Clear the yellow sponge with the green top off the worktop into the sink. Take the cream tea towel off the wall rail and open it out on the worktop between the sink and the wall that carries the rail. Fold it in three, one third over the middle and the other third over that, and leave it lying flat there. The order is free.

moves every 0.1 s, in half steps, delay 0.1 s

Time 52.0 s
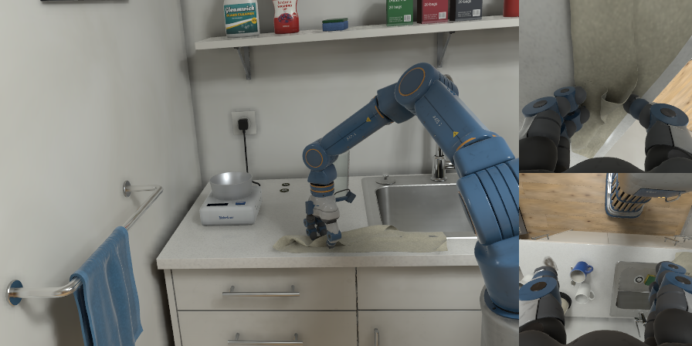C517 R697560513500600500401500514114t500428616i515570617m485570617e704503436 L530646566499600503538503407041t500532615i515469617m485469617e581551522

Lt500496500i500504500m500504500
Lt500495500i500506500m500506500
Lt500495500i500506500m500506500
Lt500496500
Lt500495500i500506500m500506500
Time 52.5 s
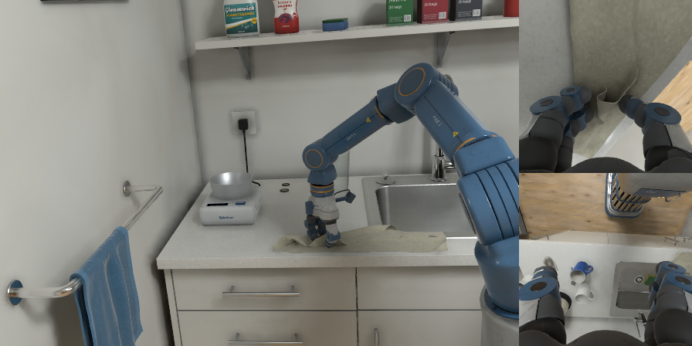C517 R697560513500600500401500514114t500428616i515570617m485570617e704503436 L530646566499600503538503408028t500526616i515475618m485475618e581551522

Lt500495500i500506499m500506499
Li500506499m500506499
Lt500495500i500506500m500506500
Lt500495500i500505500m500505500
Lt500495500i500505500m500505500
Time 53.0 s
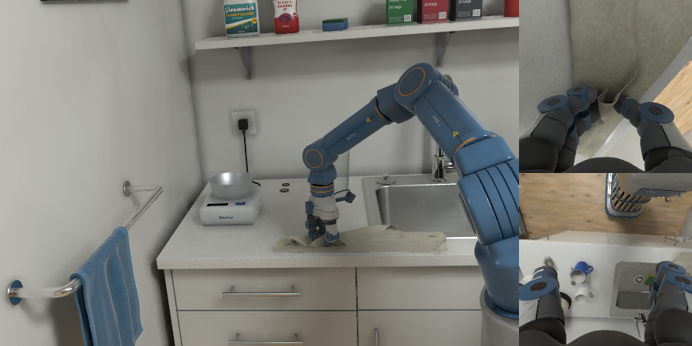C517 R697560513500600500401500514114t500428616i515570617m485570617e704503436 L530646566499600503538503408015t500520616i515482618m485482618e581551522

Lt500495500i500506501m500506501
Lt500495500i500507503m500507503
Lt500495500i500507502m500507502
Lt500495500i500508499m500508499
Lt500495500i500508497m500508497
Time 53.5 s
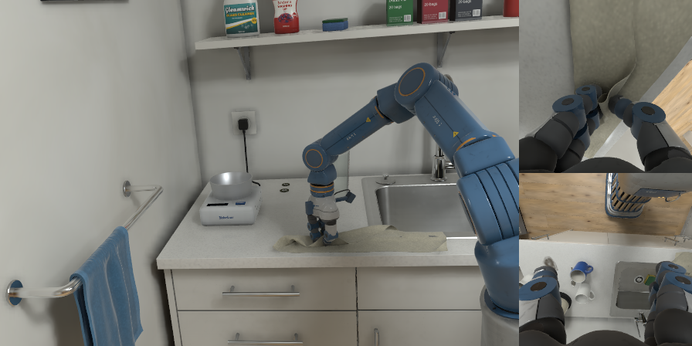C517 R697560513500600500401500514114t500428616i515570617m485570617e704503436 L530646566499600503538503408002t500514616i515489621m485489621e581551522

Lt500495500
Lt500495500
Lt500494499
Lt500494499
Lt500495499
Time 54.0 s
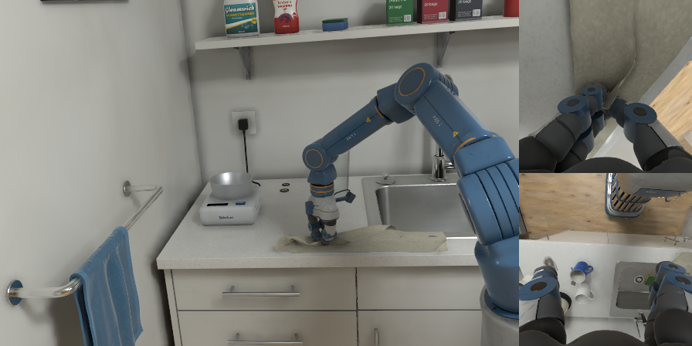C517 R697560513500600500401500514114t500428616i515570617m485570617e704503436 L530646566499600503538503408000t500509617i516492619m485492619e581551522

Lt500498499i500498501m500499501
Lt500496497i500502499m500502499
Lt500493495i499504498m500504498
Lt500492495i499506497m501506497
hold
Lt500493496
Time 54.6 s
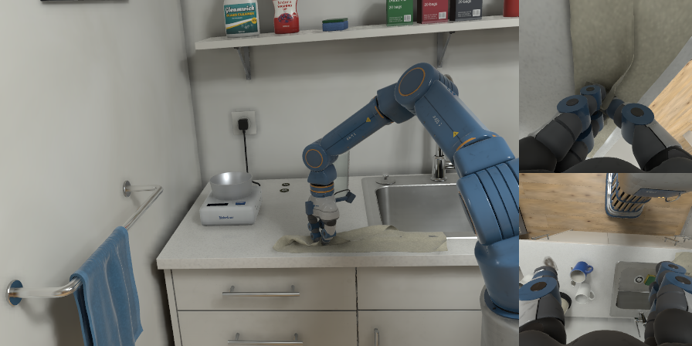C517 R697560513500600500401500514114t500428616i515570617m485570617e704503436 L530646566499600503538503408000t500506616i516491620m484491620e581551522

hold
hold
L501498499
hold
hold
hold
hold
L500498500
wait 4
L500498497
hold
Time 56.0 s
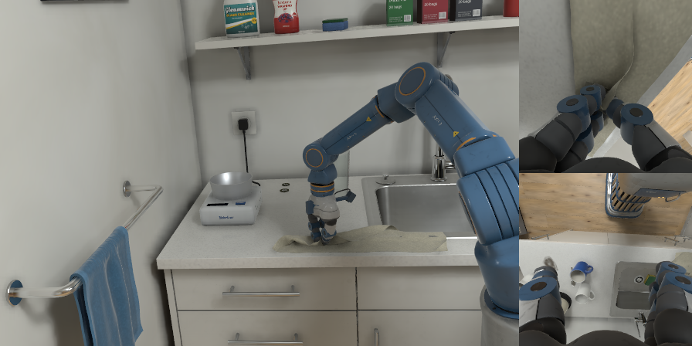C517 R697560513500600500401500514114t500428616i515570617m485570617e704503436 L530645566499600503538503408000t500506616i516491620m484491620e581551522

hold
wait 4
L497490503
L496478507
L493466510
L493458513
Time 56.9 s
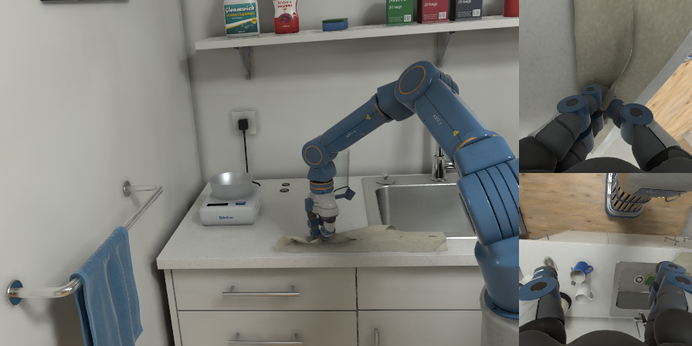C517 R697560513500600500401500514114t500428616i515570617m485570617e704503436 L530642567499600503538503408000t500506616i516491620m484491620e581549521

L492462511
L494474509e503498500
L497488503
hold
hold
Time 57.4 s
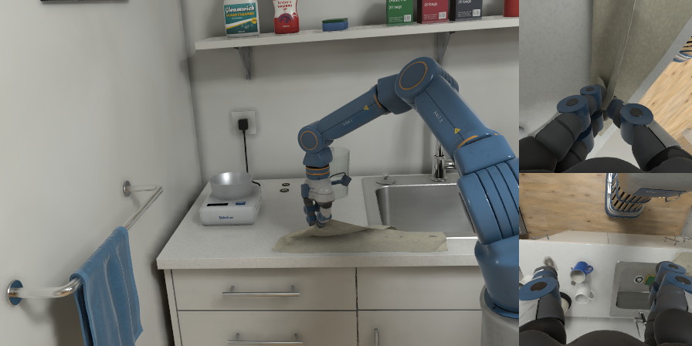C517 R697560513500600500401500514114t500428616i515570617m485570617e704503436 L528635569499600503538503408000t500506616i516491620m484491620e581548521

hold
L494494509500498500500
L489490523
L479488538501494501500
L472486551501492501500
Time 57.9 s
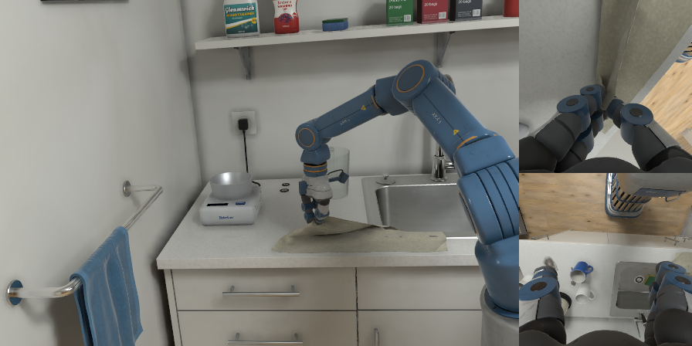C517 R697560513500600500401500514114t500428616i515570617m485570617e704503436 L526633574499600503540503408000t500506616i516491620m484491620e578551522

L468492558506490503500
L465502561510490504500
L464514562514490506500
L464522560517490506500
L469526551517490506500
